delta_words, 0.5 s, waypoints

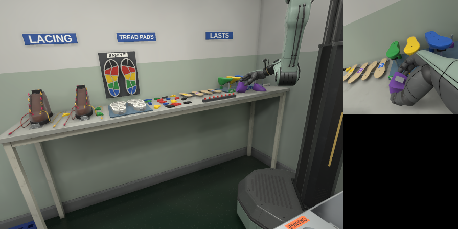R 550 218 1354, -78 60 -16, -17 4 99, 62, tips 19 15 149, 31 97 150, 8 97 150, -14 48 79. Base. Camera 1111, -2 31 95, 100 7 0

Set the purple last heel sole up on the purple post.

R left 5 up 1 near 1 tipaway 6 ccw 2 tipright 32 close 1t500499500i500500500m500501500r500500500 B500500500
